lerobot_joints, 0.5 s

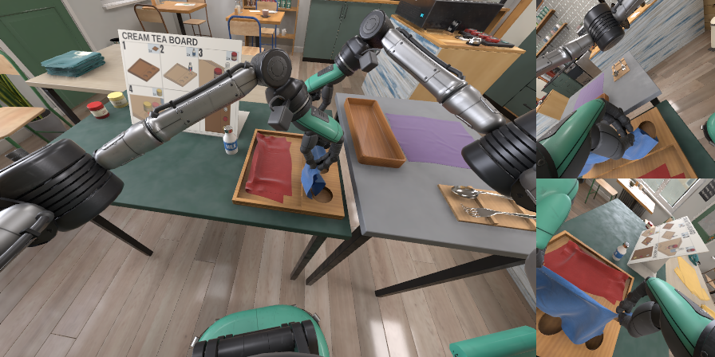R joints 90 43 -62 68 98 -82 -46, 627 -227 133, -2 -8 -100, 37 93 -8, 0, tips 14 39 123, 24 48 125, 6 58 123, -10 43 56, -22 42 51. L joints 86 6 -68 84 92 -71 -30, 438 -179 127, -3 -7 -100, 20 98 -8, 0, tips 18 -38 123, 23 -54 123, 6 -45 125, -10 -43 56, -22 -41 51. Torso joints 183. Base. Camera 171 -14 421, 62 -12 -77, -15 -99 3
{"right_j1.pos": 90.1, "right_j2.pos": 42.9, "right_j3.pos": -62.4, "right_j4.pos": 67.8, "right_j5.pos": 97.6, "right_j6.pos": -82.0, "right_j7.pos": -46.4, "right_grip.pos": 0, "right_thumb_x.pos": 14.1, "right_thumb_y.pos": 38.8, "right_thumb_z.pos": 122.7, "right_index_x.pos": 23.6, "right_index_y.pos": 48.2, "right_index_z.pos": 125.1, "right_middle_x.pos": 6.2, "right_middle_y.pos": 57.6, "right_middle_z.pos": 122.9, "right_ring_x.pos": -10.0, "right_ring_y.pos": 42.9, "right_ring_z.pos": 55.9, "right_little_x.pos": -21.7, "right_little_y.pos": 41.7, "right_little_z.pos": 51.0, "left_j1.pos": 85.9, "left_j2.pos": 6.3, "left_j3.pos": -68.3, "left_j4.pos": 83.9, "left_j5.pos": 92.5, "left_j6.pos": -71.3, "left_j7.pos": -30.1, "left_grip.pos": 0, "left_thumb_x.pos": 17.5, "left_thumb_y.pos": -38.4, "left_thumb_z.pos": 122.5, "left_index_x.pos": 22.7, "left_index_y.pos": -53.8, "left_index_z.pos": 122.8, "left_middle_x.pos": 6.4, "left_middle_y.pos": -45.2, "left_middle_z.pos": 124.6, "left_ring_x.pos": -9.9, "left_ring_y.pos": -43.0, "left_ring_z.pos": 55.9, "left_little_x.pos": -21.7, "left_little_y.pos": -41.4, "left_little_z.pos": 51.1, "t1.pos": 182.6, "forward.pos": 0.0, "left.pos": 0.0, "turn_left.pos": 0.0}

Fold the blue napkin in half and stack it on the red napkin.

{"right_j1.pos": 91.4, "right_j2.pos": 31.1, "right_j3.pos": -65.9, "right_j4.pos": 62.0, "right_j5.pos": 92.0, "right_j6.pos": -78.6, "right_j7.pos": -41.5, "right_grip.pos": 0, "right_thumb_x.pos": 17.0, "right_thumb_y.pos": 49.4, "right_thumb_z.pos": 118.9, "right_index_x.pos": 20.3, "right_index_y.pos": 38.1, "right_index_z.pos": 121.2, "right_middle_x.pos": 6.2, "right_middle_y.pos": 58.4, "right_middle_z.pos": 122.9, "right_ring_x.pos": -10.1, "right_ring_y.pos": 43.2, "right_ring_z.pos": 55.7, "right_little_x.pos": -21.1, "right_little_y.pos": 41.2, "right_little_z.pos": 51.5, "left_j1.pos": 79.5, "left_j2.pos": 19.2, "left_j3.pos": -64.4, "left_j4.pos": 90.4, "left_j5.pos": 96.1, "left_j6.pos": -72.1, "left_j7.pos": -38.5, "left_grip.pos": 0, "left_thumb_x.pos": 16.4, "left_thumb_y.pos": -48.2, "left_thumb_z.pos": 118.7, "left_index_x.pos": 22.6, "left_index_y.pos": -53.3, "left_index_z.pos": 122.6, "left_middle_x.pos": 5.1, "left_middle_y.pos": -38.0, "left_middle_z.pos": 120.4, "left_ring_x.pos": -10.0, "left_ring_y.pos": -43.3, "left_ring_z.pos": 55.7, "left_little_x.pos": -21.3, "left_little_y.pos": -41.4, "left_little_z.pos": 51.1, "t1.pos": 182.4, "forward.pos": 0.0, "left.pos": -0.1, "turn_left.pos": 0.0}
